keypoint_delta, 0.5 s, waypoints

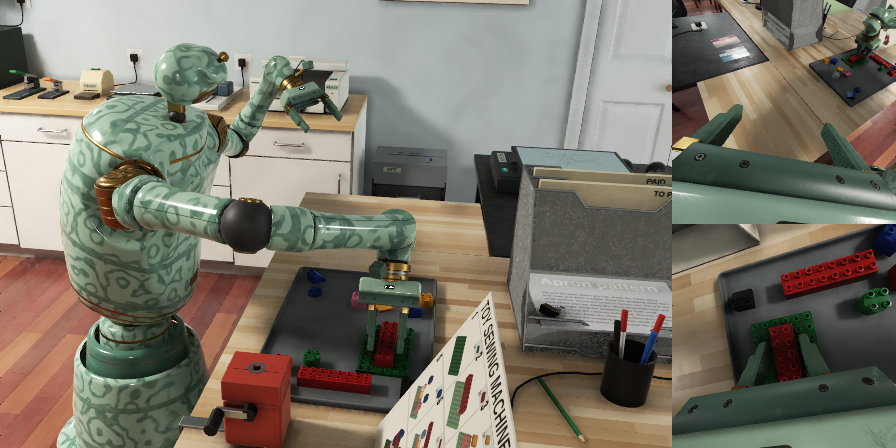R 105 683 1041, -8 87 -49, -98 1 17, 42. L -29 457 1785, 61 56 -57, -73 11 -68, 110. Base. Camera 720, 1 39 92, 100 -2 0

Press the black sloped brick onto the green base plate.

R500492499500499499500499499 L500500500 B500500500
